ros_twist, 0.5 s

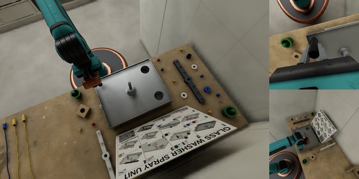R 376 80 138, 0 0 -100, -11 99 0, 27. Camera 725 220 712, -36 6 -93, 29 95 -6

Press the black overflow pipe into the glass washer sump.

twist: {linear: {x: 0.001, y: 0.000, z: -0.065}, angular: {x: 0.00, y: 0.00, z: 0.00}}
gripper: {position: 0.017}
